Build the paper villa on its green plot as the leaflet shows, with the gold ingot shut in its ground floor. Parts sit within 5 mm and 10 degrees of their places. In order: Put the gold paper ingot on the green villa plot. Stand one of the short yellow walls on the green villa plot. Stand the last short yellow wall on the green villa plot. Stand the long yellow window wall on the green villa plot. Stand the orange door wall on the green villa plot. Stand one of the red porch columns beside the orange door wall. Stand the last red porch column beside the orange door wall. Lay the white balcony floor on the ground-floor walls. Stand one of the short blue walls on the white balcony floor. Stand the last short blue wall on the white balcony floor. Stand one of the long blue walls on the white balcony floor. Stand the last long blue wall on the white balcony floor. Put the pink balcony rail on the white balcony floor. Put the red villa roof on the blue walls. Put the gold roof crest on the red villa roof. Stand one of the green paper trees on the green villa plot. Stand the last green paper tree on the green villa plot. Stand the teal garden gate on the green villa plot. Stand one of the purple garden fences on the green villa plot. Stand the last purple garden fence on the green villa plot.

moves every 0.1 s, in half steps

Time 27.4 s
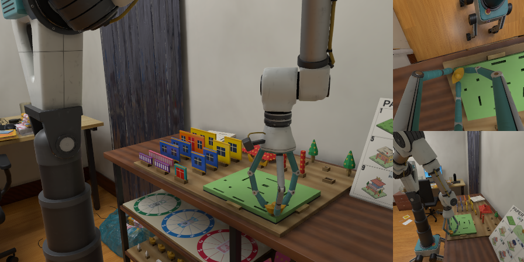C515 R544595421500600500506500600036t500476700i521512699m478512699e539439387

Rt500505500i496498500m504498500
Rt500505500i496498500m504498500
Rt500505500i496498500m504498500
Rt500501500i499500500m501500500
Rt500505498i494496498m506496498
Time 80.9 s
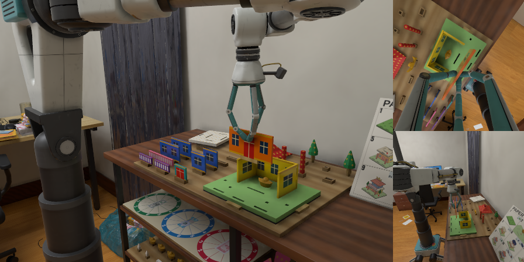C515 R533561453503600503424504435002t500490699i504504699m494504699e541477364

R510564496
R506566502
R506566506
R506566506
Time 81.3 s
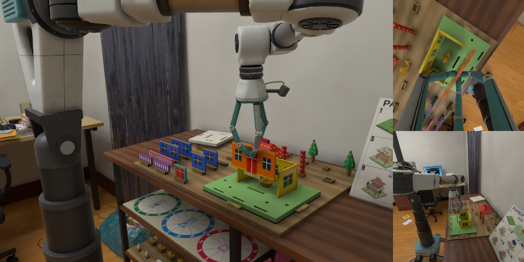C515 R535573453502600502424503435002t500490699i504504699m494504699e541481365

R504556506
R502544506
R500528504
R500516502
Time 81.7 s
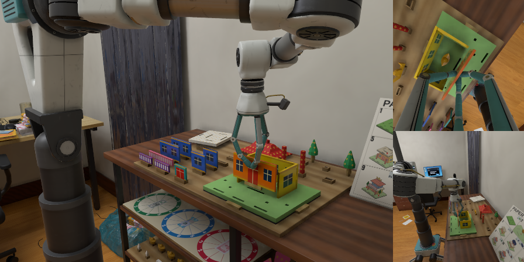C515 R536580454502600502424503435002t500490699i504504699m494504699e541484367

R498508500
hold
Ri492491496m507494498
hold
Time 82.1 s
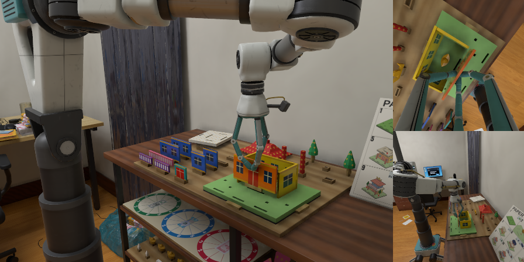C515 R536581454502600503424504435003t500490699i504504699m494504699e541485367

hold
R498498502
hold
hold
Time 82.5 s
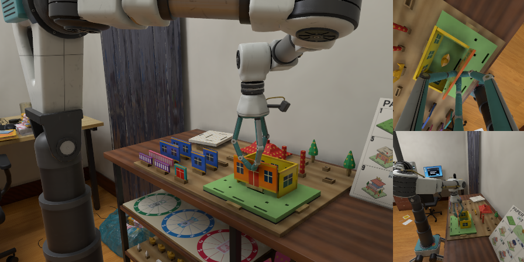C515 R536581454502600503424504435002t500490699i504504699m494504699e542485367

R496498500
hold
hold
R504502504504500502500
R510504506506500504500
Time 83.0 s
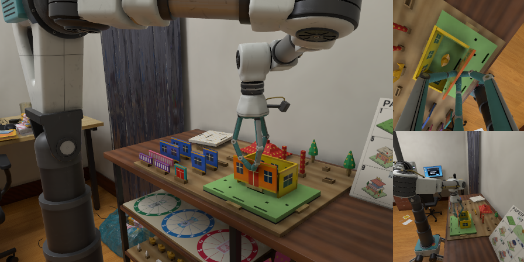C515 R536581454502600503424504435002t500490699i504504699m494504699e541485367

R510506506
R504508502
R498510502
R496510502
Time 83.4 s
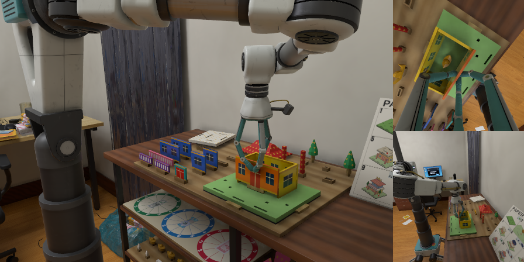C515 R538583455500600505424504435002t500490699i504504699m494504699e541486366

hold
R498504500
hold
hold
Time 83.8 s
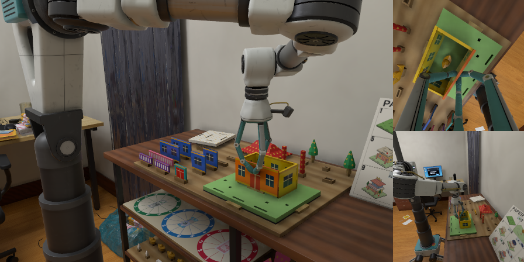C515 R538584455501600505424504435002t500490699i504504699m494504699e541486366

hold
R496496500
R496500500
R496506500
R496510500t500505498i496496498m503497498
Rt500500501i499500500m500500501
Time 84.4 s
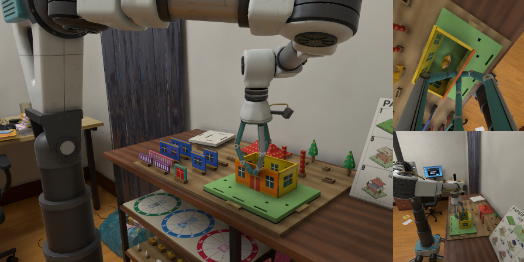C515 R538585455501600505424504435003t500489699i504504699m494504699e541487367

Rt500499500i501500500m499500500
Rt500499500i502501500m499501500
Rt500498499m498501499
Rt500498500i503501500m497501500
Rt500494500i508503500m493503500
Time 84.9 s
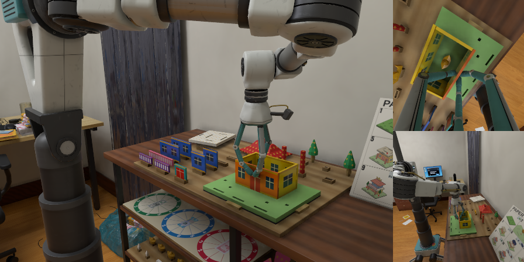C515 R537586455501600505424504435009t500486699i507505699m492506699e541487367

Rt500496500i507503500
Rt500499500
hold
hold
hold
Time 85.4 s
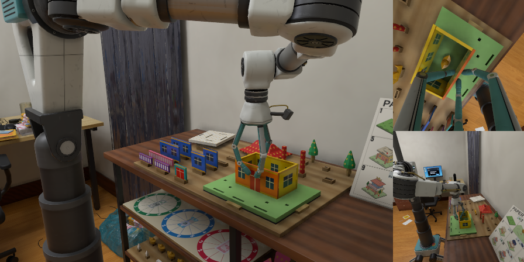C515 R537586455501600505424504435019t500484700i513508699m486508699e541487367

R498482502
R498462502t500498500i503501500m498501500
R498432500t500496500i504502500m496502500e496474482
R498410500500498500500e496466484
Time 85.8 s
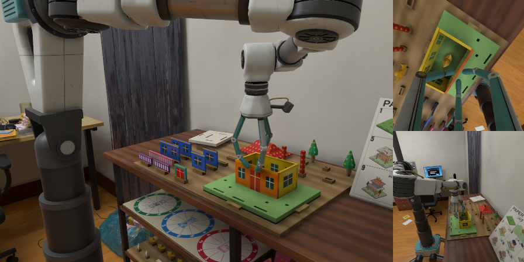C515 R538579455501600505424504435025t500481700i516510699m484510700e541485366

R506390506500494500500m498501500e498456488
R518388516500484500500e500462496
R545412535498466498500e509470526
R573450554496448498500
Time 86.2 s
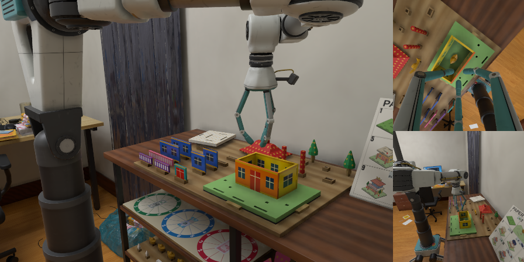C515 R542563458501600505432504427028t500480700i517510699m483510700e541479366

R592490568496436498500
R602512577496430498500
R602526575496428498500
R600530575496428496500
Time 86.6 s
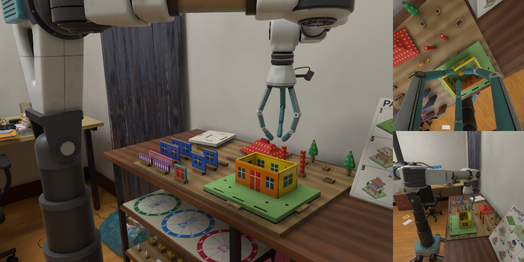C515 R559565470499600502466502406028t500480700i517510699m483510700e545479380

R600530575498428496500
R600530575498430496500
R592532566498434498500
R579534558498442498500
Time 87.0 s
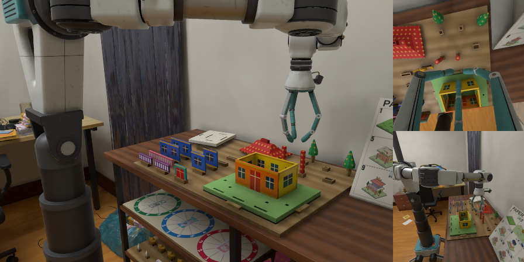C515 R576571482499600500504500400028t500480700i517510699m483510700e546483397

R553536539500460498500
R527532523500476496500
R510522508
R500514502
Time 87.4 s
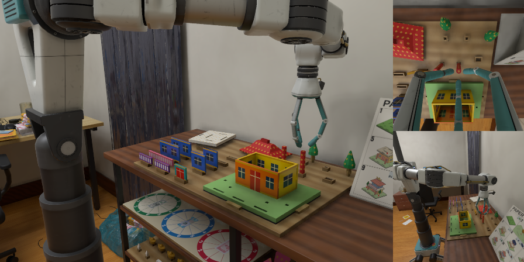C515 R581576486500600500518500402028t500480700i517510699m482510700e545486406

R498508500
hold
hold
hold
hold
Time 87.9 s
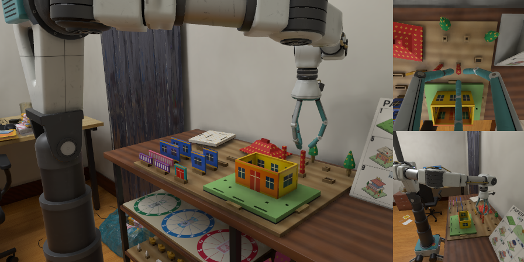C515 R581577486500600500519500402028t500480700i517510699m482510700e545487406

R498508500
R498520500
R498534500
R496540502
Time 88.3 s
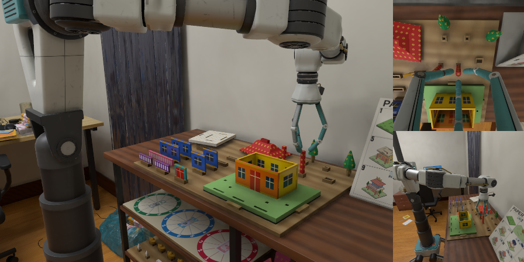C515 R582581486500600500519500402028t500480700i517510699m482510700e545488406

R496540502
R496532500
R498518500
hold
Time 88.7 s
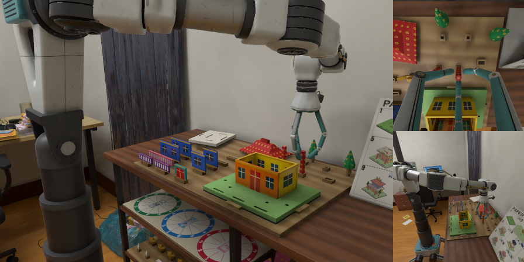C515 R582586486500600500519500402028t500480700i517510699m482510700e545491407

R496500500
Rt500503500i498498500m502498500
Rt500506500i496497500m504497500
Rm504497500
Rt500506500i496498500m505498500
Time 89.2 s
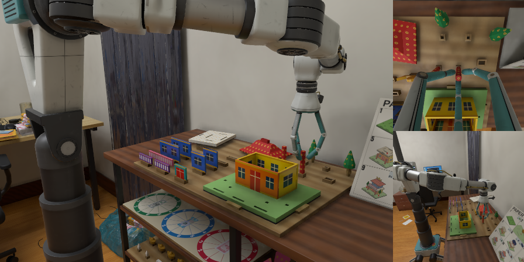C515 R581586486500600500519500402019t500485700i514508699m486508700e545491407

Rt500506500i496498500m505498500
Rt500506500i496498500m505498500
Rt500501500i499500500m501499500
Rt500504498i494496497m506496497
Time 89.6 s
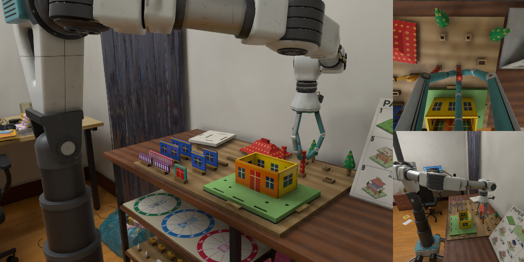C515 R581586486500600500519500402013t500489700i512507700m489507700e545491407

Rt500507497i490494496m509494496
hold
hold
R496482500m508496497
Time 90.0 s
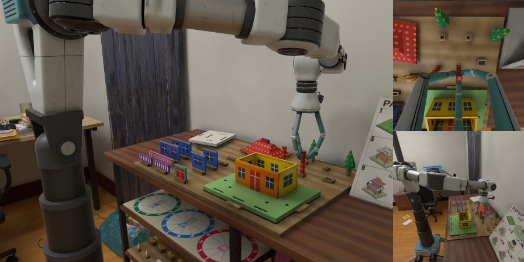C515 R581586486500600500519500402011t500490699i511507699m490506699e545491407

R496462500
R498432500e504466494
R498410500
R496386498
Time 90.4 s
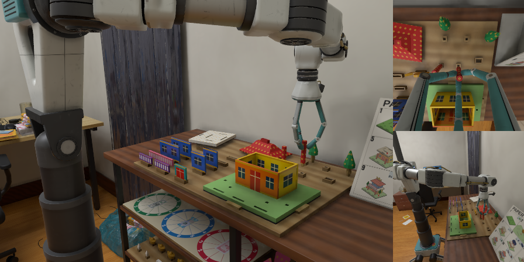C515 R582576486500600500518500402011t500490699i512507699m490506699e545487406

R488374492
R471380467
R450398441
R430432414
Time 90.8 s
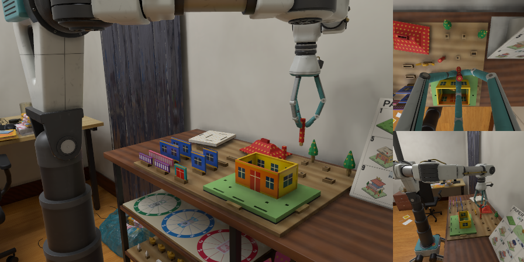C515 R577557480501600500519500402011t500490699i512507699m490506699e546478398

R417462398
R411484392
R407492390
R407492390e475494379
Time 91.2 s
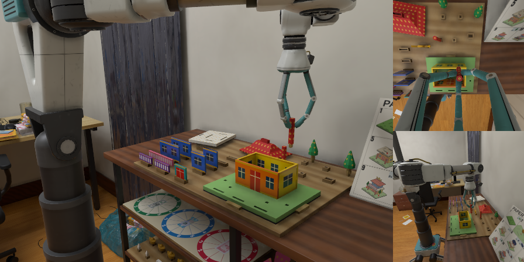C515 R563554462501600501519500402011t500490699i512507699m490506699e545476378

R407494390
R409498392
R413506398
R428520416
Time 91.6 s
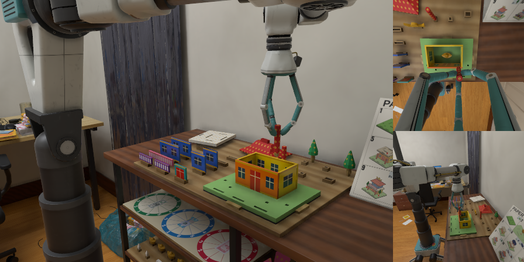C515 R548555444501600501518500402011t500490699i512507699m490506699e539475358

R446536437
R463552461
R477562477
R488566490
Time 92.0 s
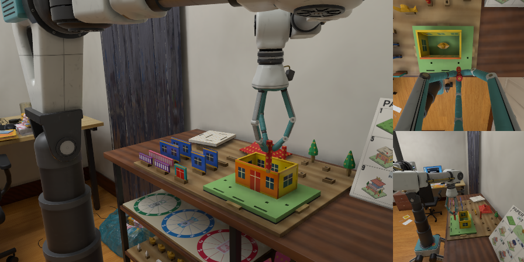C515 R543563438500600500518500402011t500490699i512507699m490506699e535478350

R492568496
R496568498
R496566500e502512504
R498556500
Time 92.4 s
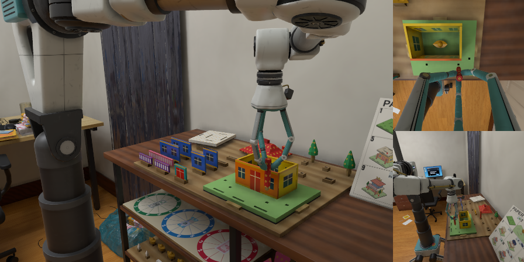C515 R542575437500600500518500402011t500490699i512507699m490506699e535481351

R498544500
R496530500
R496518500
hold
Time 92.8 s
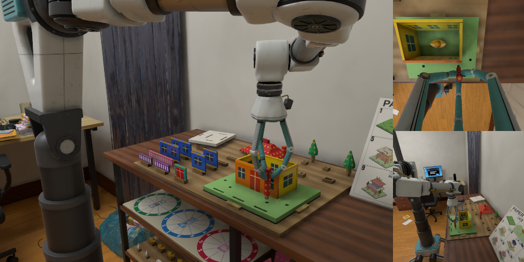C515 R542580437500600500519500402011t500490699i512507699m490506699e536482352

R498502502
R498500502
hold
R496500500
hold
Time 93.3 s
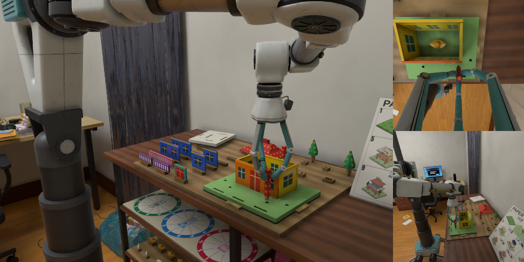C515 R542581437500600500519500402011t500490699i512507699m490506699e536482353

hold
hold
R496498502498504500500
R496500504498508498500
R496502504496510498500
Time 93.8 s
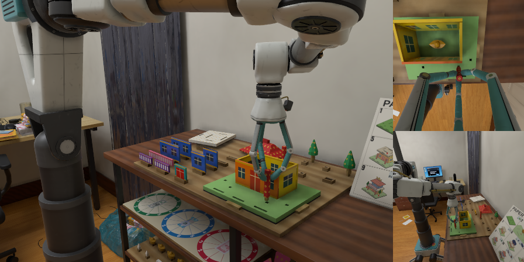C515 R542581437501600499516499401011t500490699i512507699m490506699e536483353

R496504504496510498500
R496506502
R496508502
R498508500
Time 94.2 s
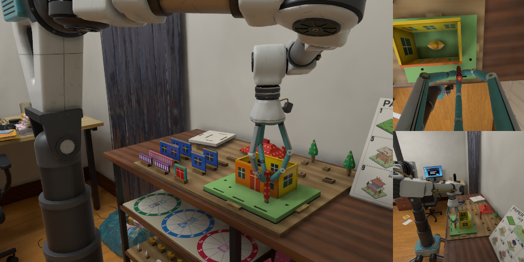C515 R542583438501600498513497401011t500490699i512507699m490506699e537483355

R498508500
R498506500
hold
hold
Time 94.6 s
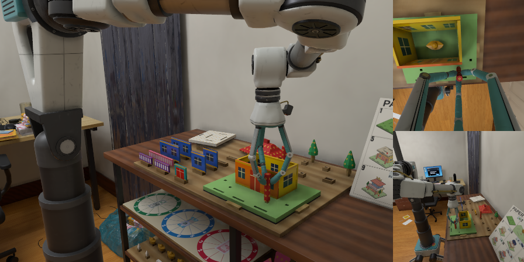C515 R542584437501600498513497401011t500490699i512507699m490506699e537484355

hold
R496504500
R496510500t500504499i493496498m506497498
R496510500t500502499i498499499m502499499
Rt500499500i501500500m499500500
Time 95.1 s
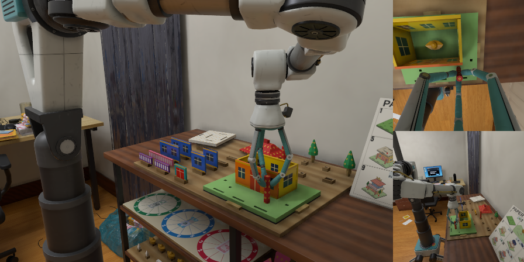C515 R542586438501600498513498401012t500489699i512507700m489507699e537484356

Rt500499500i501501500m499501500
Rt500498500i501501500m498501500
Rt500497500i502501500m498501500
Rt500493500i505503500m495503500
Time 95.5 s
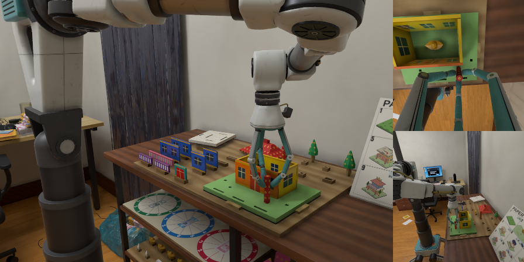C515 R542586437501600498513497401017t500486699i514508700m487508699e537484356

Rt500493500
Ri502501500
hold
Rm499500500
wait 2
R498480502
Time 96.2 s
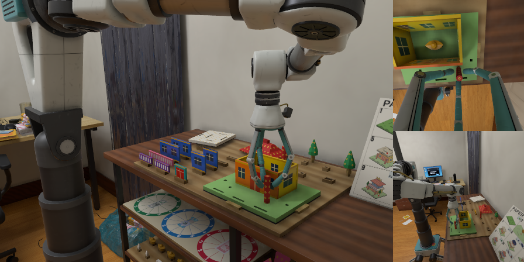C515 R542586437501600498513497401027t500480699i517510700m483510700e537484356

R498460502
R500428506
R502408514
R517408542
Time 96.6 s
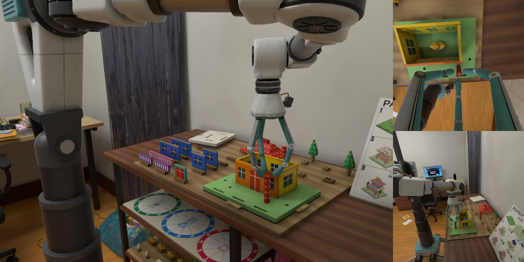C515 R542577438501600498513498401027t500480699i517510700m483510700e537482354

R530424575500498500500e526476559
R543456605
R551482619502496500500
R553500625502496500500
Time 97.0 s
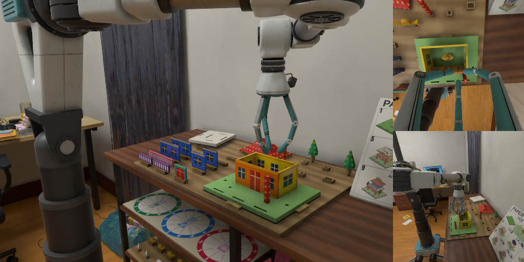C515 R549568453501600498514498401027t500480699i517510700m483510700e542479367

R555508625502496500500
R555510627502496500500
R555510627
R553510627502496500500
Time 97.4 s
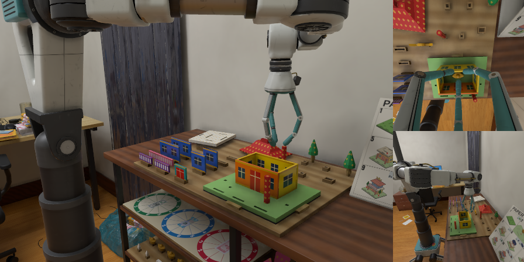C515 R559569474500600498516498401027t500480699i517510700m483510700e546481388

R553510625
R549514617504496498500
R543518603
R530524573
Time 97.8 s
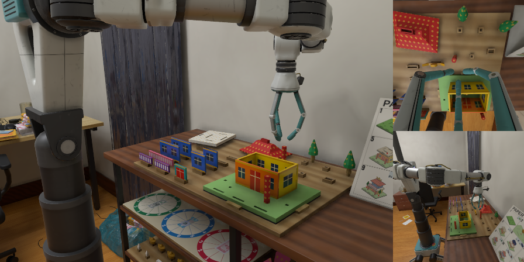C515 R567572494499600499518499402027t500480699i517510700m483510700e545484409

R517526542
R506522518
R500514506
R498506502
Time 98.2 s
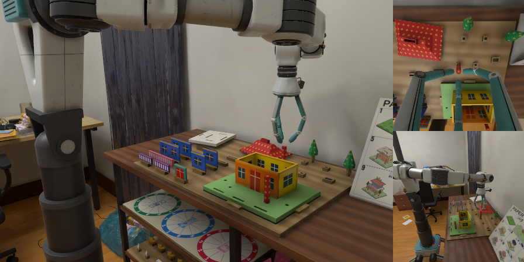C515 R570576499500600500518500402027t500480699i517510700m483510700e544487415

R498502500
hold
hold
hold
R496510500
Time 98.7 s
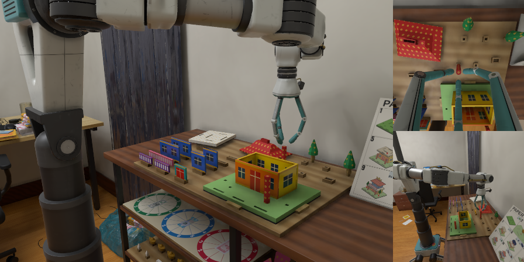C515 R570577499500600500518500402027t500480699i517510700m483510700e544487415

R498522500
R498536500
R498540500
R496538500
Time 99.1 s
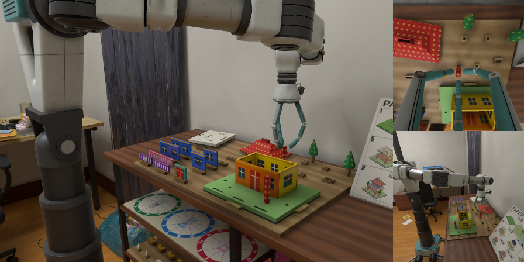C515 R570582499500600500518500402027t500480699i517510700m483510700e543490416

R496530500
R496520500
Re498504504
hold
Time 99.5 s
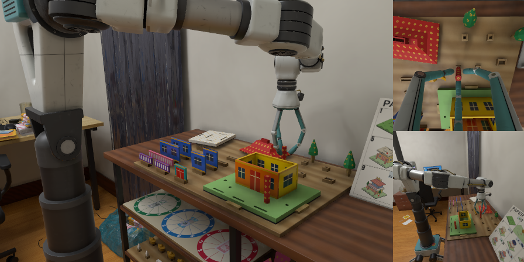C515 R570586499500600500518500402027t500480699i517510700m483510700e543492417

Rt500503500i497499500m503499500
Rt500505500i495497500m504498500
Rm504498500
Rt500505500i496497500m504497500
